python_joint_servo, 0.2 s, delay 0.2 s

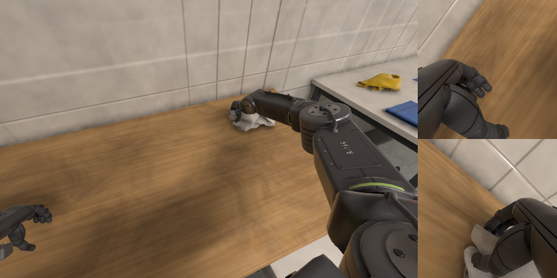R joints 78 49 -101 43 84 -24 20, 687 -501 848, 17 -4 -98, 95 -25 18, 24, tips 13 22 104, 18 57 105, 3 60 105, -11 59 103, -23 61 92. L joints 83 64 -97 119 57 -49 40, 496 199 896, 0 0 -100, -90 44 0, 49, tips 12 -8 105, 18 -70 105, 3 -70 105, -10 -70 102, -23 -73 92. Torso joints 694. Base. Head -30 42. Camera 126 -42 1371, 64 -37 -67, -50 -87 0
right.servo_j([1.353, 0.851, -1.760, 0.756, 1.460, -0.415, 0.356])
right.gripper.move(0.024)
right.move_thumb(0.013, 0.022, 0.104)
right.move_index(0.018, 0.057, 0.105)
right.move_middle(0.003, 0.060, 0.105)
right.move_ring(-0.011, 0.059, 0.103)
right.move_little(-0.023, 0.061, 0.092)
left.servo_j([1.450, 1.120, -1.701, 2.076, 1.001, -0.847, 0.701])
left.gripper.move(0.049)
left.move_thumb(0.012, -0.008, 0.105)
left.move_index(0.018, -0.070, 0.105)
left.move_middle(0.003, -0.070, 0.105)
left.move_ring(-0.010, -0.070, 0.102)
left.move_little(-0.023, -0.073, 0.092)
torso.move(0.694)
base.move(0.000, 0.000, 0.000)
head.move(-0.525, 0.734)

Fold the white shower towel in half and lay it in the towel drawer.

right.gripper.move(0.010)
right.move_thumb(0.014, 0.037, 0.100)
right.move_index(0.018, 0.050, 0.103)
right.move_middle(0.003, 0.054, 0.104)
right.move_ring(-0.011, 0.057, 0.103)
right.move_little(-0.023, 0.059, 0.092)
left.move_thumb(0.012, -0.009, 0.105)
left.move_ring(-0.010, -0.071, 0.102)
